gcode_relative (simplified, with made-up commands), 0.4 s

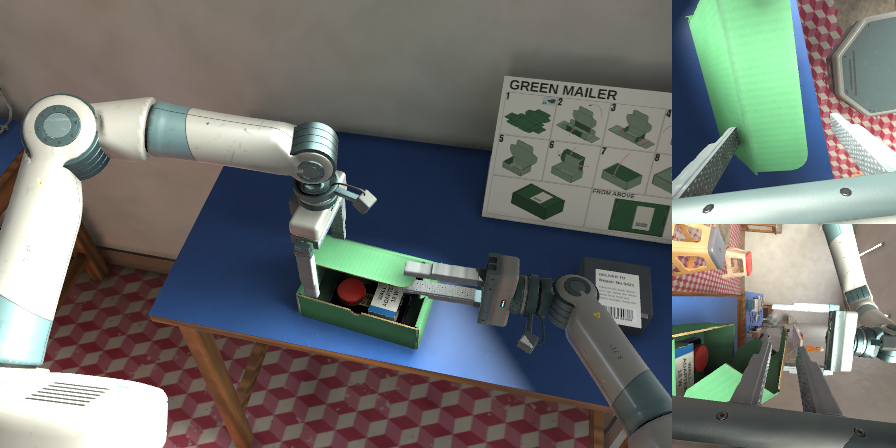R 573 -181 197, -11 99 2, 8 -1 100, 33. L 577 -27 183, 0 0 -100, -100 3 0, 120. Base. Camera -37 -312 1080, 59 25 -76, 32 -94 -6

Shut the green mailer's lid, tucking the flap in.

T1 G91 G1 X4.2 Y-46.9 Z0.0 A0.1 B0.7 C0.0 S39.9
T2 G91 G1 X0.0 Y0.0 Z0.0 A0.0 B0.0 C0.0 S119.9
